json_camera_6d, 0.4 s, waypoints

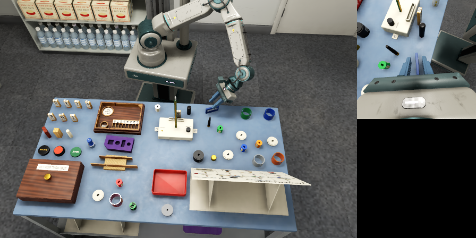R 174 -78 1423, -59 58 56, -31 -80 51, 28. Base. Camera 1234, 0 -54 -84
{"arm": {"position": [0.174, -0.078, 1.423], "rotation": [-0.749, -0.122, -0.651, -0.310, -0.804, 0.507], "gripper": 0.028}, "base": [0.000, 0.000, 0.000]}

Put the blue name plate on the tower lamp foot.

{"arm": {"position": [0.173, -0.056, 1.458], "rotation": [-0.749, -0.121, -0.652, -0.311, -0.804, 0.507], "gripper": 0.028}, "base": [0.000, 0.000, 0.000]}
